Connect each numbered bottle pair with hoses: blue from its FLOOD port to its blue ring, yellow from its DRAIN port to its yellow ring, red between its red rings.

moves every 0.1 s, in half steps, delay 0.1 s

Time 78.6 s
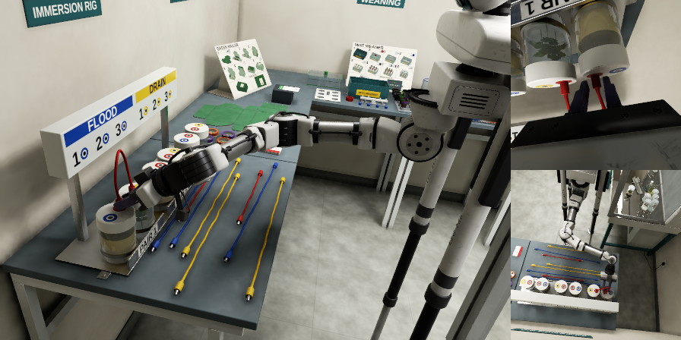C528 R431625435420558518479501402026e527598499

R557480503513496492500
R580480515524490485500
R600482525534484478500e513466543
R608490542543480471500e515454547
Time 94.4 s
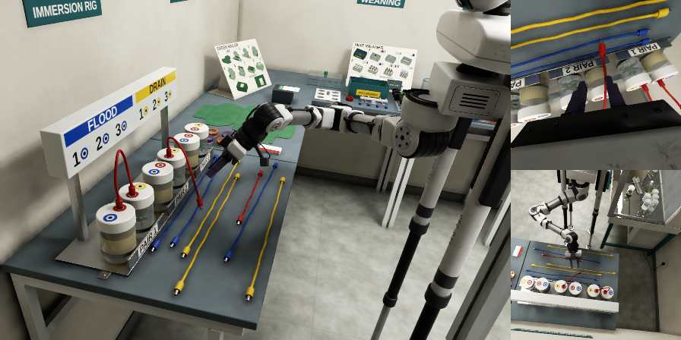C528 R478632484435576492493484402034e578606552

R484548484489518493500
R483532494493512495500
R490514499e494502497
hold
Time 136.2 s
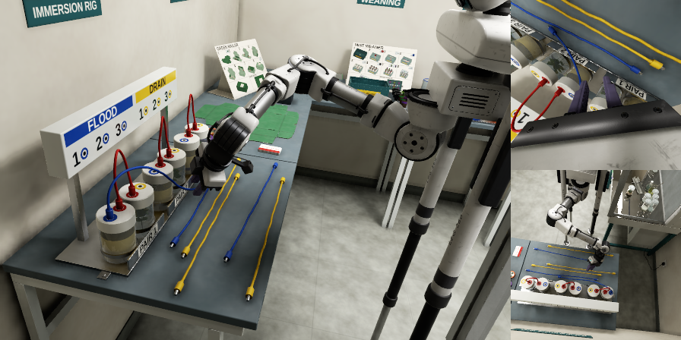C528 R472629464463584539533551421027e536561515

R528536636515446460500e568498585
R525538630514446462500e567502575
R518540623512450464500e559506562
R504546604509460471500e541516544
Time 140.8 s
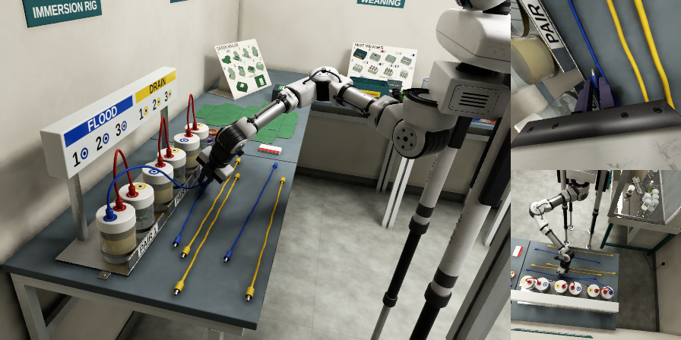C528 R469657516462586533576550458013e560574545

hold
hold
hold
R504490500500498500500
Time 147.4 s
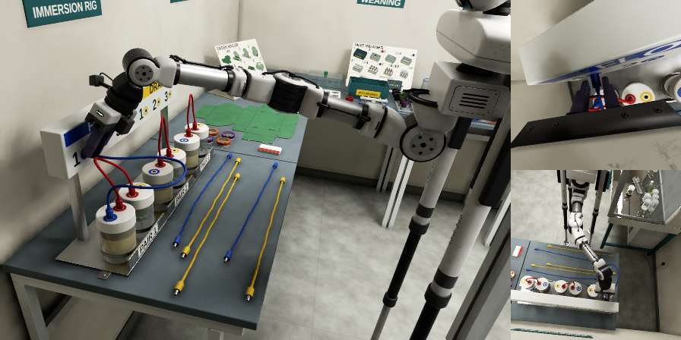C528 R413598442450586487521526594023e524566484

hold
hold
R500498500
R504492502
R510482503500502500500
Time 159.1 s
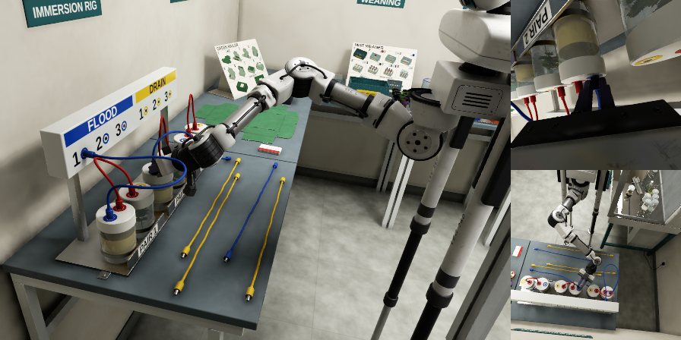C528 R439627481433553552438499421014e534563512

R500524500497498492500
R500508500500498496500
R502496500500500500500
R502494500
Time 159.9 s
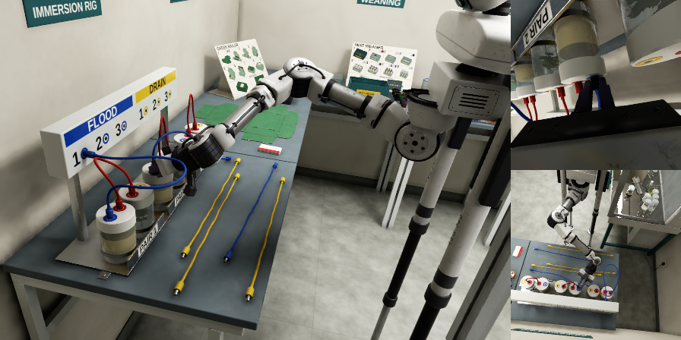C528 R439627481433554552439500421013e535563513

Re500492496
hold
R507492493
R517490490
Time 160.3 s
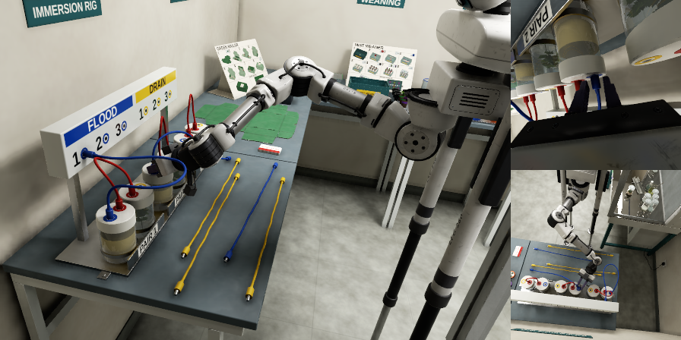C528 R439626481433553552439501421027e535562513

R533486490503496494500
R554482494506492485500
R579480503513488472500e530474535
R598484511518482462500e538486552
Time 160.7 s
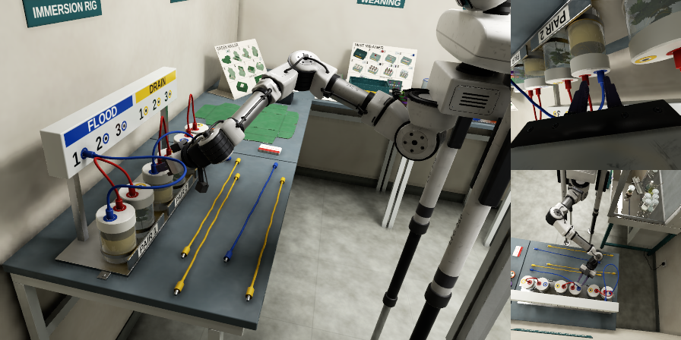C528 R448623479435556551442508419027e537558515

R608492532522474449500e550498571
R609500554525466441500e559500576
R597510575527460436500e570500579
R581518591525458435500e571508574
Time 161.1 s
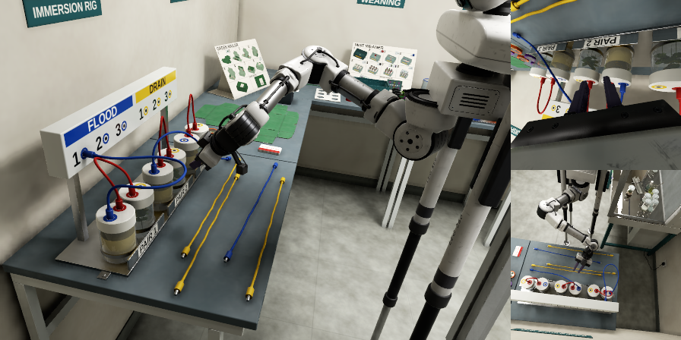C528 R470621487448570550469539413027e547556528

R559528610521456435500
R545534624517454436500
R535534631511452436500
R533534631509448437500e561496537
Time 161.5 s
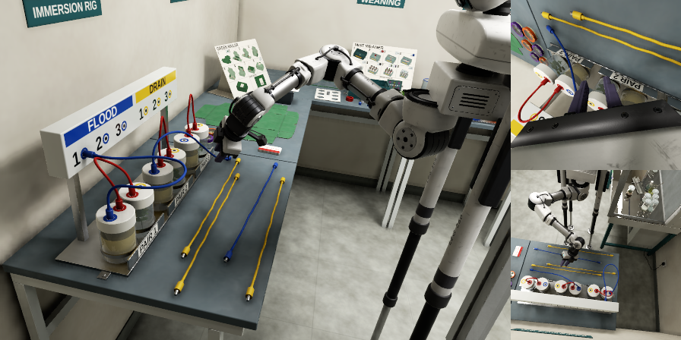C528 R482627510468583546520553418027e563557542

R531536631505446439500e550500528
R529536630501446441500e539508524
R524538624498448446500e522518518
R517540615496452452500e510526513
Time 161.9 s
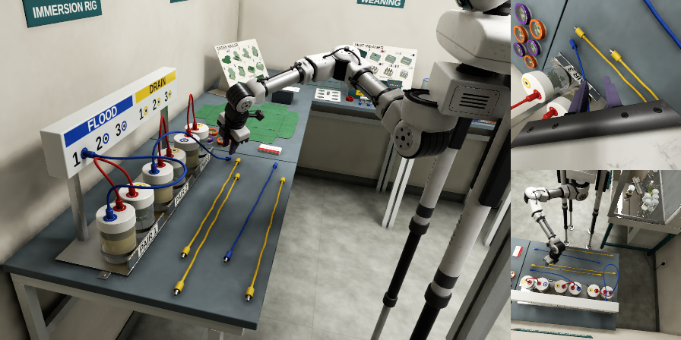C528 R488634537490591539569535436027e574557549

R505546598495460460500e491534505
R493550577497470470500e478538499
R482550552498482482500
R478546533499490492500
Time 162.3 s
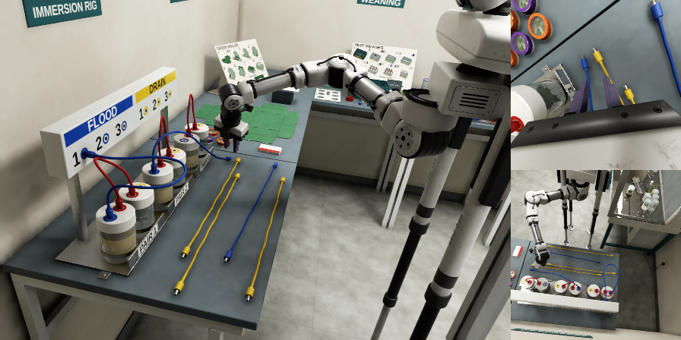C528 R489644556505594535589512455027e573564550

R480534518
R485522510
R490512503
hold
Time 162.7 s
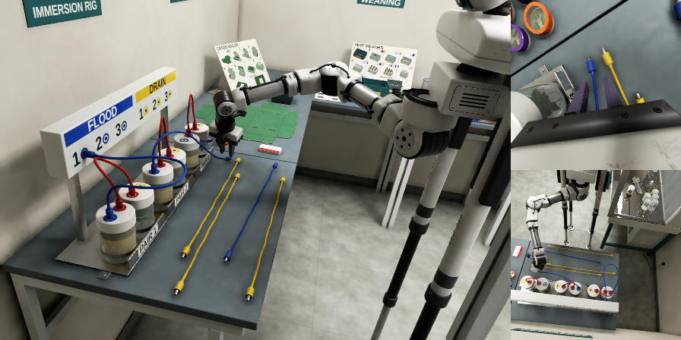C528 R485651560506594535590510458027e568570549

hold
hold
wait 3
R503504510498498500500
R504510518496494502500
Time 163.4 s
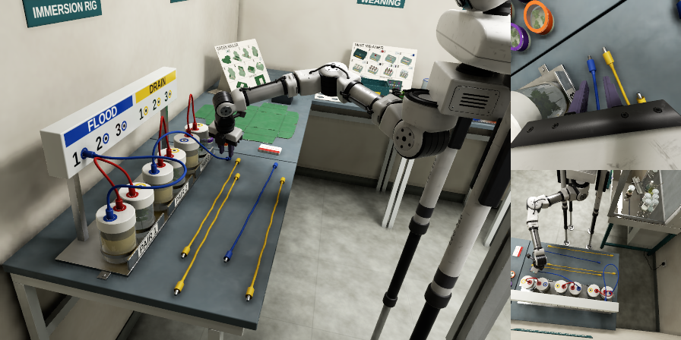C528 R485651560506594535590510458027e568571549

R507518529492492503500
R508524533490490503500
R505528530492492503500e517514510
R502528520
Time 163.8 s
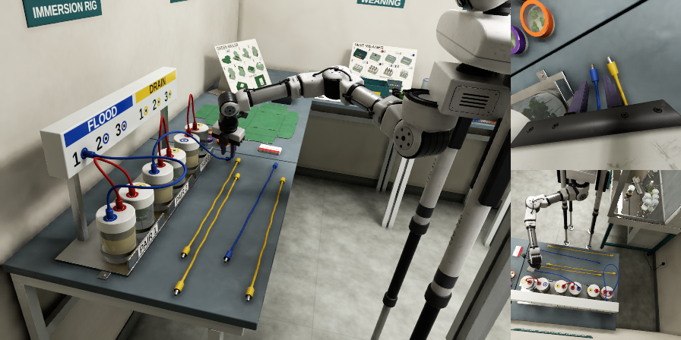C528 R486655566502595530592509463027e572574551

R501522512
R501516506
R500508502
hold
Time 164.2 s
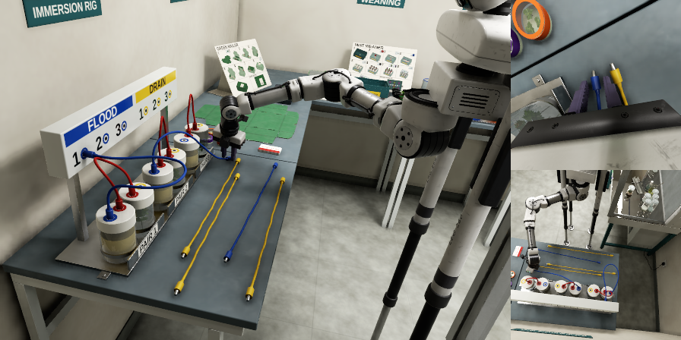C528 R487659569501596529593510464027e572576552

hold
R500500500500500500472
hold
hold
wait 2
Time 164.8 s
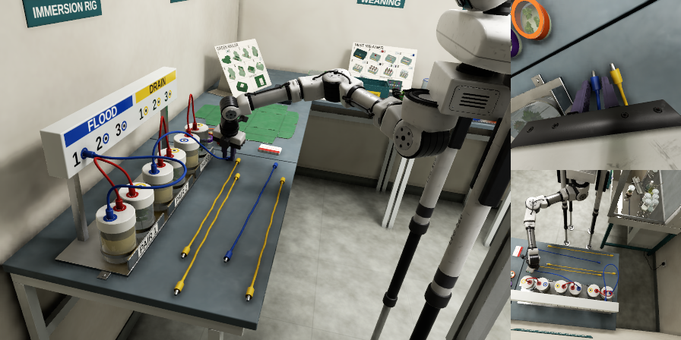C528 R487659569501596529593510464015e572577552

hold
R500498500
R504490498500498500500
R505478493
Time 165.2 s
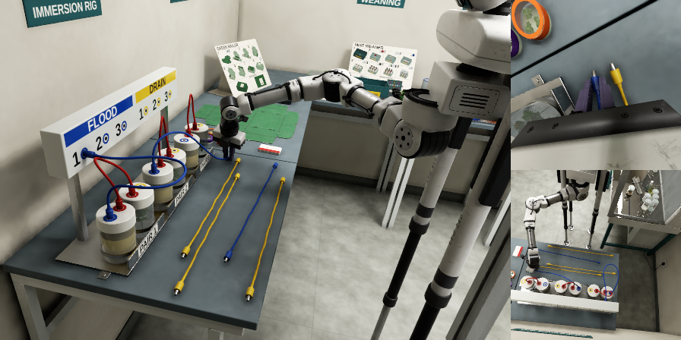C528 R487659568501596529593510464013e572576552

R504460483500492500500
R499442472498484502500
R489420455498476502500e514450498
R479404442498468502500e507444493
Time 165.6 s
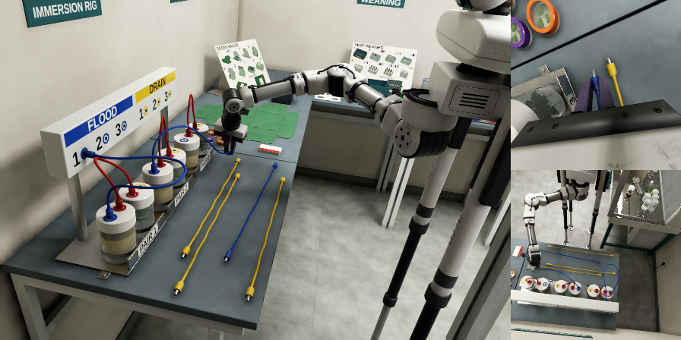C528 R487650564498596529595511472013e575572553

R470394429500460502500e501442488
R465390422500456502500e496446484
R462388416500454504500e492448481
R462390416502454504500e490458481
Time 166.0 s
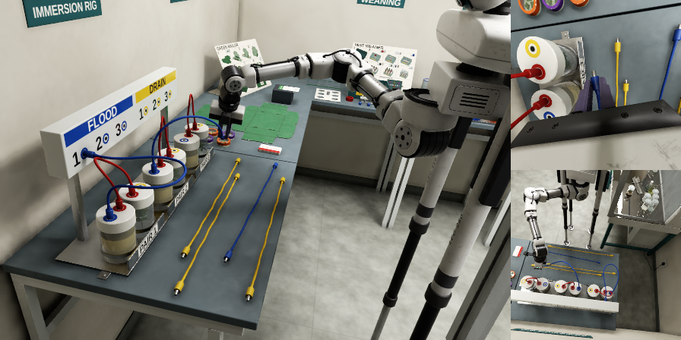C528 R481627549488596527599512501013e576560551

R460390416504456504500e482480484
R458394416505456505500e476488483
R456406413507454505500e468500482
R453418405507454505500
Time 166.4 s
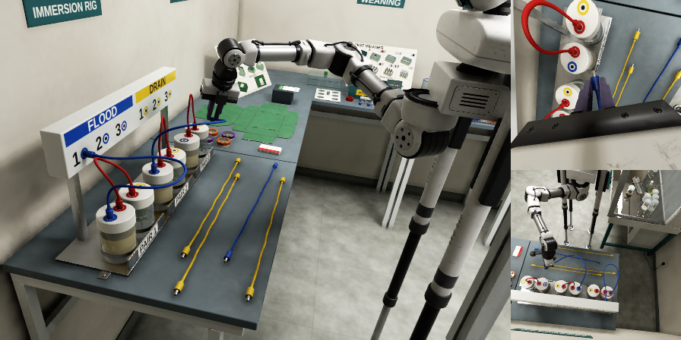C528 R472605531476594524593515533013e572554547

R445436394509456505500
R440450386511456507500
R436462381511456507500e434504449
R435472377511456507500e429512444
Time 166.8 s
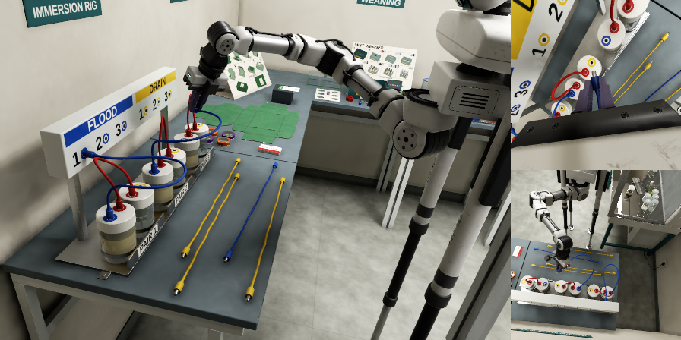C528 R460591508466592521576515563013e561552539

R433478375513456509500e430506436
R431480377515458510500e435498429
R428492386517458510500e439502427
R424508396517458508500e443510426
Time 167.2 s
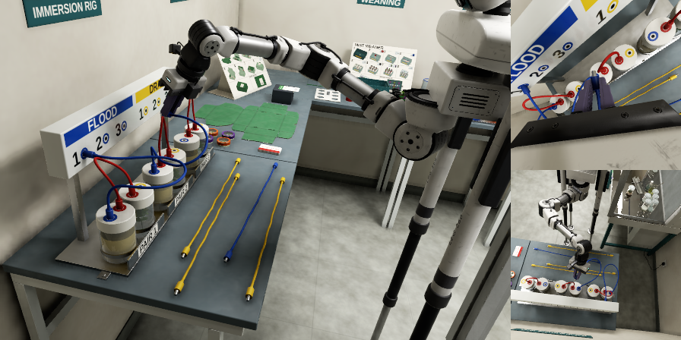C528 R446587483455588517552510585013e547553526

R419528413515462508500e448520430
R422540433513468509500
R432546455511474507500
R447544474509482507500
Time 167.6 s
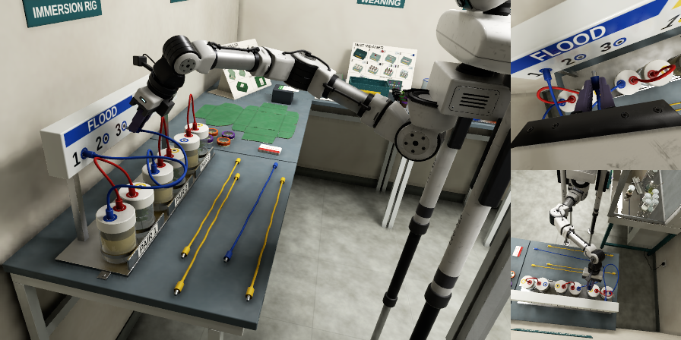C528 R430592465447583513528503596013e535557511

R465534490504490504500
R480520498502496502500
R490510503
hold
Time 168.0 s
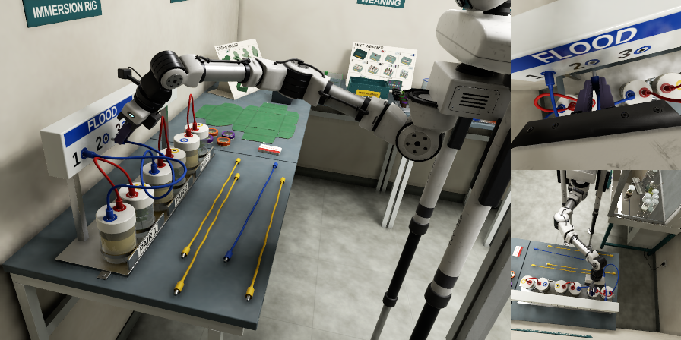C528 R423598463444582512521500598013e531562505

hold
hold
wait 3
R492498501500498500500
R486498504500496502500
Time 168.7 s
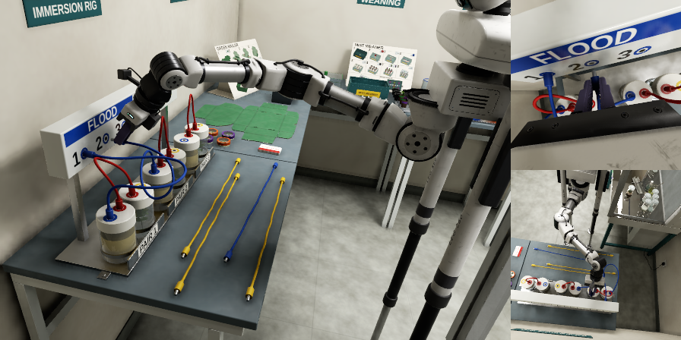C528 R423599463444582512521500598013e531563505

R484500504
R486500504
R484500502
R482500504
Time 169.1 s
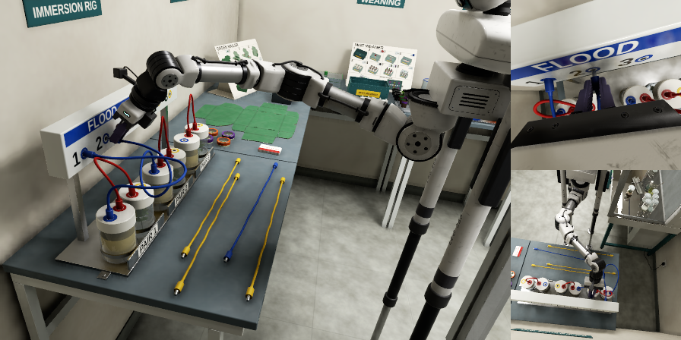C528 R420598464443581511520500598013e530563504

R481502506500500502500
R477502511501500506500
R475502513501500508500
R472502515503500510500
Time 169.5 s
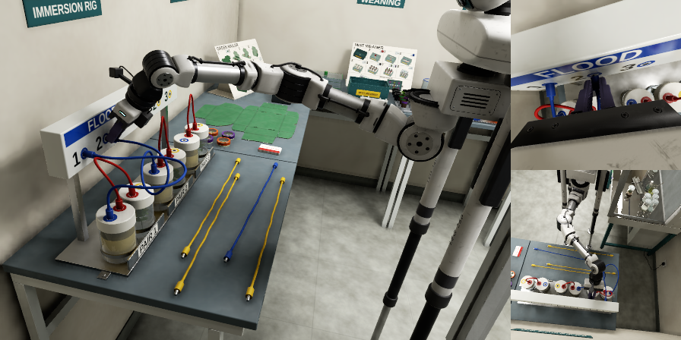C528 R417598464443581511519500598013e529564501

R470502516503502512500
R472502515
hold
hold
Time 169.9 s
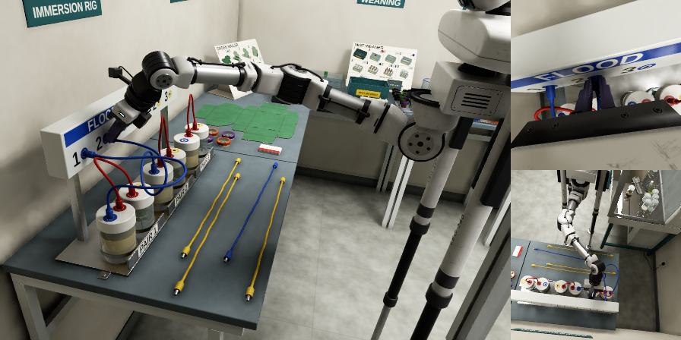C528 R416598464442581511519500598013e529565500

R481502512501502506500e502494502
R489502509500502504500
R496500504500502500500
R502500502500502498500
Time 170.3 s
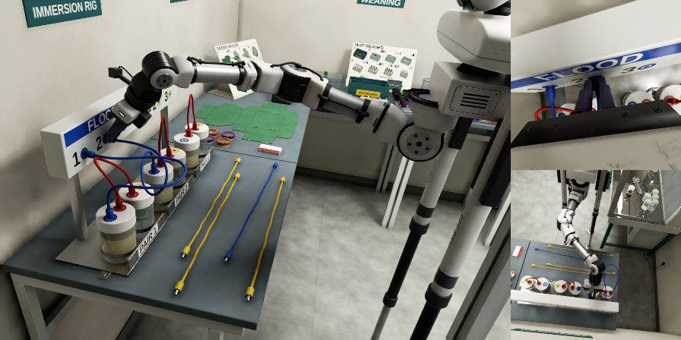C528 R416598464442581511519500598013e529564501

R502500502
hold
hold
R502500502502500498510
hold
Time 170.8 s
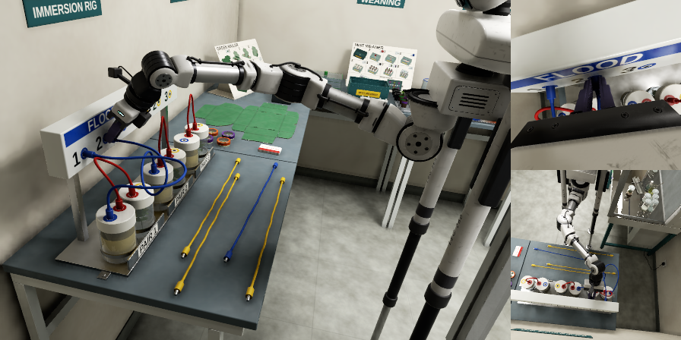C528 R416598464442581511519501598013e529564501

R502500502
hold
hold
hold
R502496500
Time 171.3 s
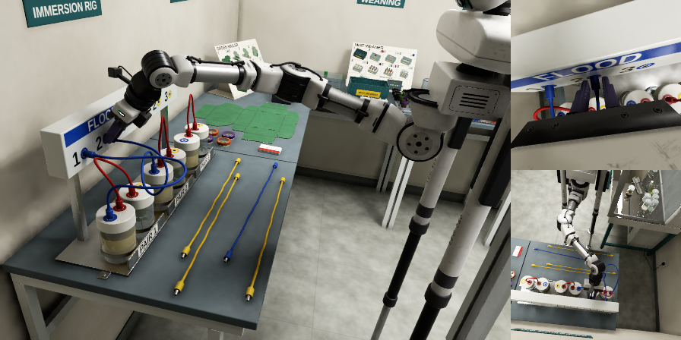C528 R417598465443581511519500598023e529564501

R508488499
R522476495498502500500
R539466491498506498500
R561458489498512496500
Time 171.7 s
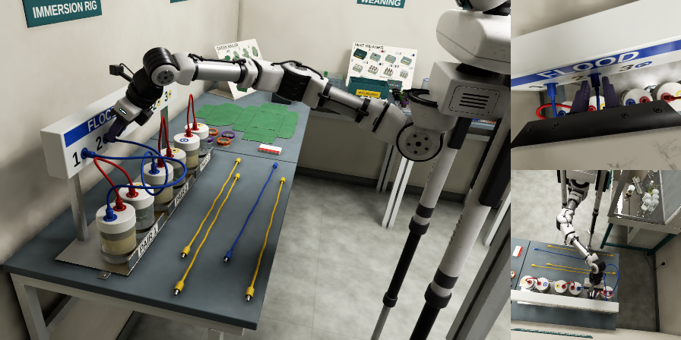C528 R419596464443581511520500598023e530562502

R585452486495518495500e528454533
R606454490493526493500e532450537
R621464498493532489500e533466540
R628480511493536489500e532486549
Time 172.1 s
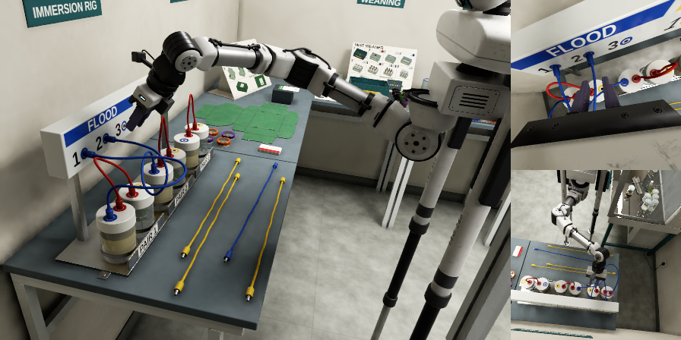C528 R435587462447583516532502595023e535554509

R632492529495540489500e537492556
R634500545495540489500e546490563
R635506553495540491500e554488566
R630512561495540493500e562482565
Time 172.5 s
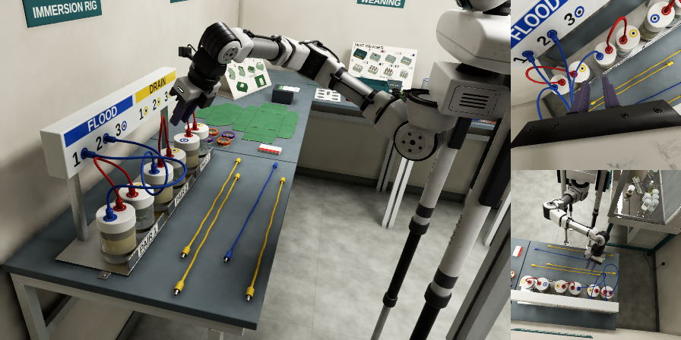C528 R463584467458587525556503583023e544551521

R622520566497542492500e567478561
R607530574499542492500e565488555
R586544581499542492500e556506552
R561560592501542494500e550520551
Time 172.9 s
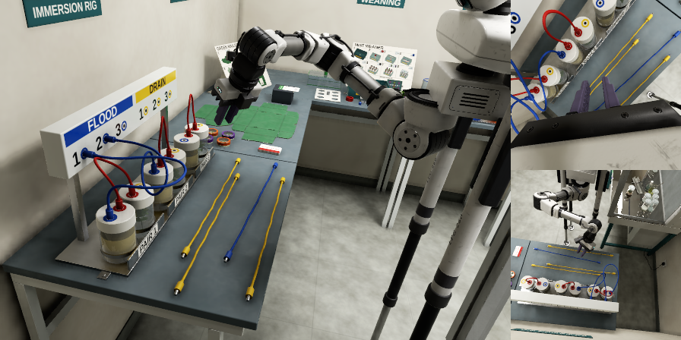C528 R488588480470589534578502563023e557548534

R538576602501540494500e546528547
R523586610504540496500e541534544
R517588611504540498500e534538536
R515588609506540497500e532536533
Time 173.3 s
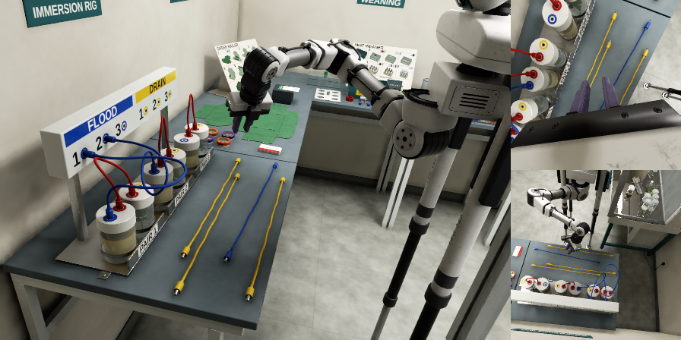C528 R497603501484590542593499537023e567553544

R513588611508540499500
R511588611508540501500
R513590611508538501500
R510588608510538501500e514540516
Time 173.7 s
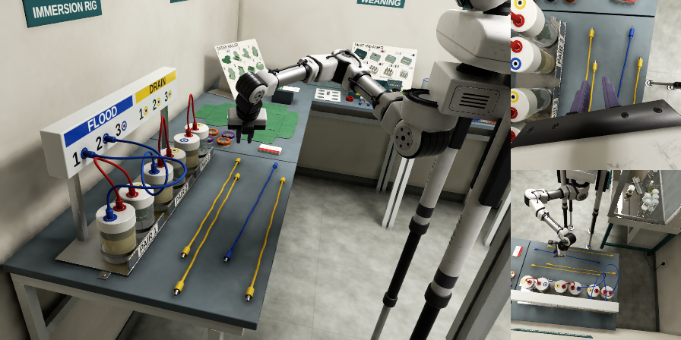C528 R500621524498588548600497509023e574562550

R508586602512534501500e507538511
R499582593510528501500e499540506
R489580582508522501500e492544503
R481570565506516501500e481540496
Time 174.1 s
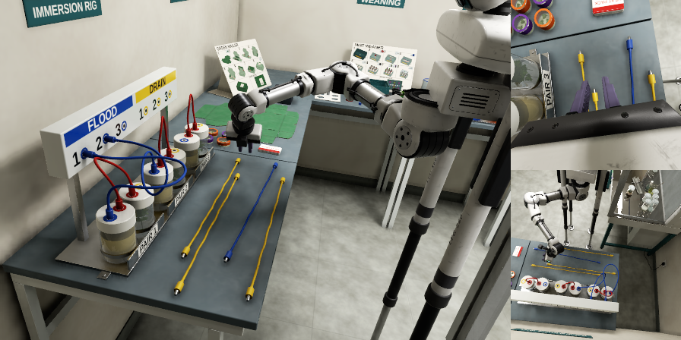C528 R502640546511584553599498484023e575571553

R475558545504508502500e477536493
R475542527e479526492
R482528516500500502500
R489516507
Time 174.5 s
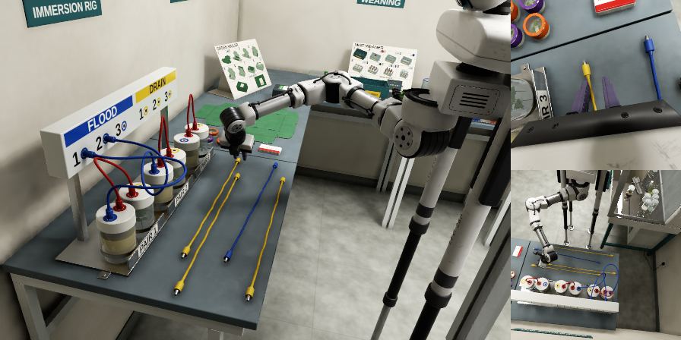C528 R498652557515582555597499476023e572578552

R494506503
hold
hold
hold
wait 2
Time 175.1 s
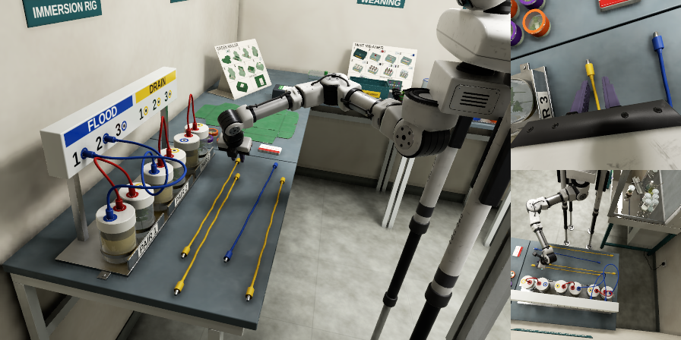C528 R496654558514582555597500476023e571580552

hold
R499502508
R498506516500498500500
R497512527500496500500
R496516533500494500500
R499520528
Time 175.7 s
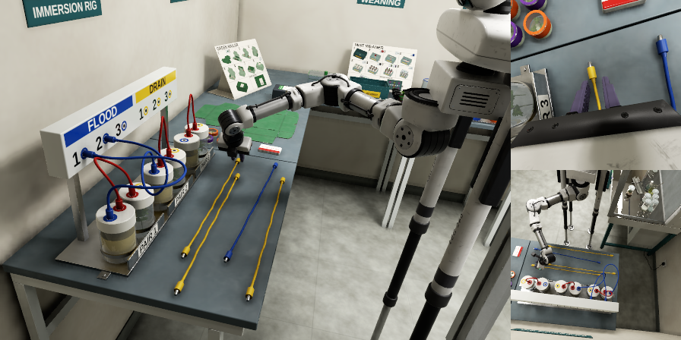C528 R496656561513583555597500477023e571580552

R500520520
R502516514
R501512510
hold
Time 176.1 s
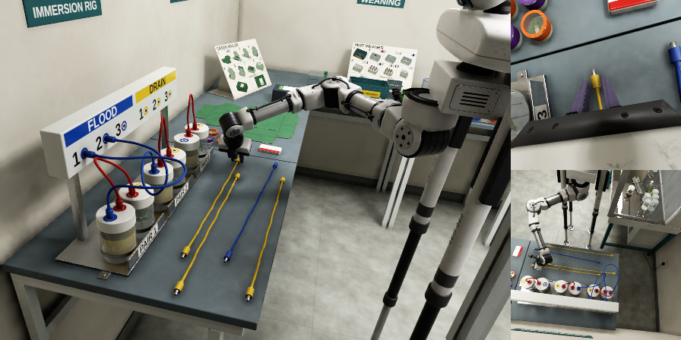C528 R496659566512583555598499479023e572583552

hold
hold
R500500500500500500476
hold
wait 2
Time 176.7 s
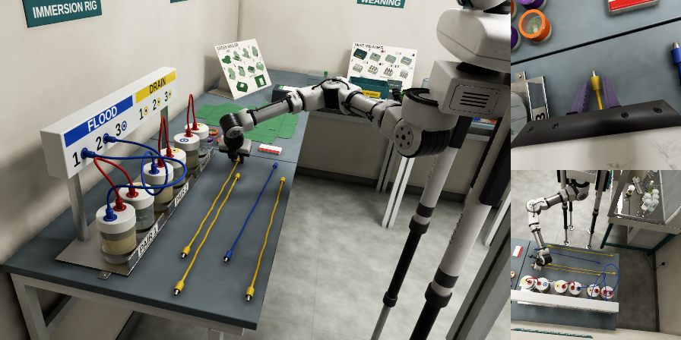C528 R496660566512582555598499479023e572583552

hold
hold
R500494498
R500484498500498500500
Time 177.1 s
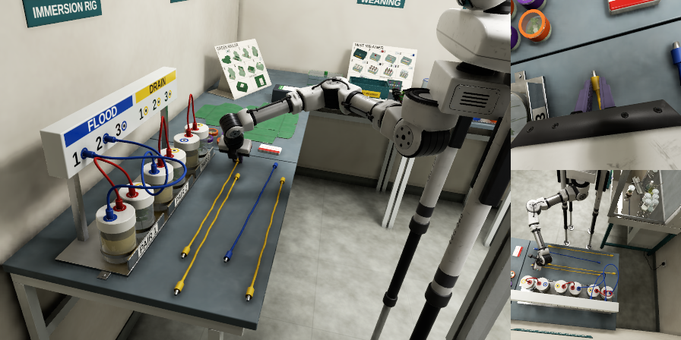C528 R496660566512582555598499479013e572583552

R494464499502490498500
R488440499502480496500e502458500
R480412498503468492500e504438498
R473388497505456487500e512426497
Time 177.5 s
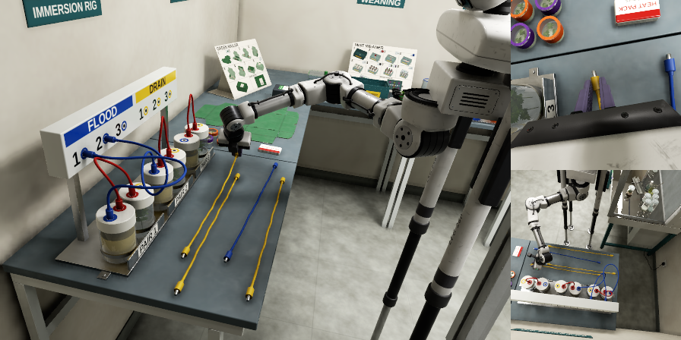C528 R494651566508582557599497489013e573578553

R465372496508446483500e513420492
R461366494510438481500e513418488
R455362495514434478500e514418484
R453362493515432476500e515444488
